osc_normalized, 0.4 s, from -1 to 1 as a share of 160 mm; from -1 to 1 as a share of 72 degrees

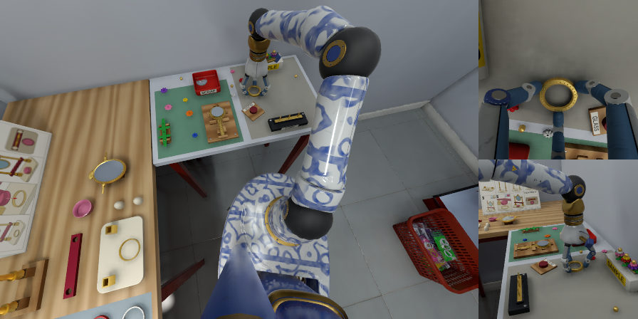R 575 168 15, 0 -1 -100, -100 -6 0, 56, tips 0 -35 147, 31 18 147, -31 18 147. Camera -2 159 579, 39 5 -92, 13 -99 0

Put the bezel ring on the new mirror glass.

[0.001, -0.001, 0.028, 0.000, 0.000, 0.000, 0.47, 0.000, 0.089, -0.036, -0.123, -0.070, -0.055, 0.116, -0.062, -0.056]
